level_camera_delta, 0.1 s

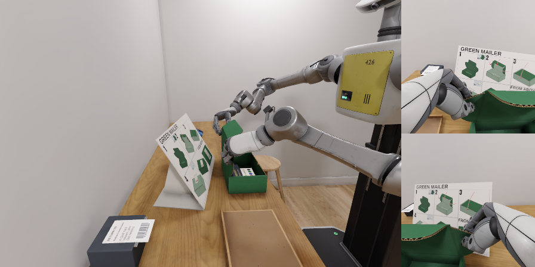R 93 287 907, -13 77 -63, -98 -2 19, 1, tips 17 40 134, 25 56 135, 7 58 135, -11 59 132. L 97 288 627, -16 76 62, 97 1 23, 0, tips 17 -41 134, 24 -55 135, 6 -56 135, -12 -58 131. Base. Camera 468, -1 31 95, 100 4 0

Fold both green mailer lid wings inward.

R507500498499518500499t501515494i498492496m499497497r500498499 L507500502500482500500t501484494i499506497m500506497r500503499 B500500500
